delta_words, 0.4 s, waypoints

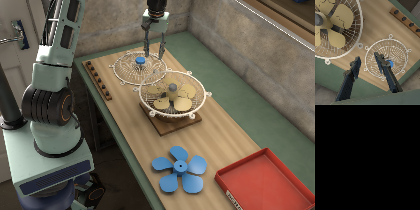R 21 709 1034, -1 100 1, -97 -1 23, 46. Base. Camera 913, 4 70 71, 100 -5 0

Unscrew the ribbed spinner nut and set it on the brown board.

R right 53 up 10 near 115 tipnear 1 cw 26 B500500500
